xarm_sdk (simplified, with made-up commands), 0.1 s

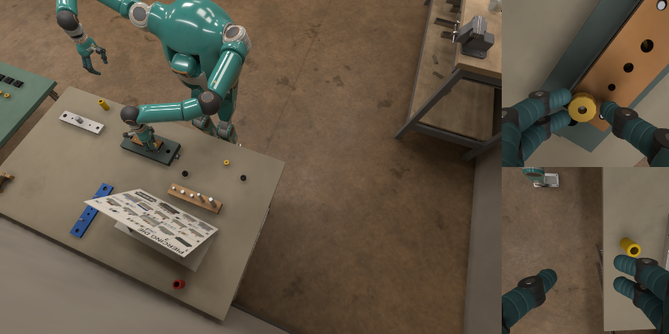R 294 -372 1068, 1 0 -100, 100 0 1, 53, tips 0 -36 145, 12 34 146, -12 34 146. L 524 2 939, -1 -1 -100, -83 -55 1, 27, tips 0 23 145, 12 -21 146, -12 -21 146. Base. Camera 879 661 1983, -36 -17 -92, -38 93 -2
right.set_servo_cartesian([293.9, -372.1, 1068.2, 179.4, 0.2, 89.9])
right.set_gripper_position(358)
right.move_thumb(0.0, -35.8, 144.8)
right.move_index(11.5, 34.4, 146.3)
right.move_middle(-11.5, 34.4, 146.2)
left.set_servo_cartesian([524.1, 1.6, 938.7, 179.5, -0.1, -56.4])
left.set_gripper_position(179)
left.move_thumb(0.0, 22.5, 145.3)
left.move_index(11.5, -21.3, 146.4)
left.move_middle(-11.5, -21.0, 146.0)
base.move(0.0, 0.0, 0.0)

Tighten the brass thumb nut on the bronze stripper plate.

right.set_gripper_position(359)
right.move_thumb(0.0, -35.7, 144.7)
right.move_index(11.5, 35.5, 146.3)
right.move_middle(-11.5, 35.5, 146.2)
left.set_servo_cartesian([524.0, 1.2, 938.5, 179.1, -0.4, -27.9])
left.set_gripper_position(188)
left.move_thumb(0.0, 22.6, 145.3)
left.move_index(11.5, -21.4, 146.4)
left.move_middle(-11.5, -21.9, 146.5)
base.move(0.2, 0.0, 0.0)
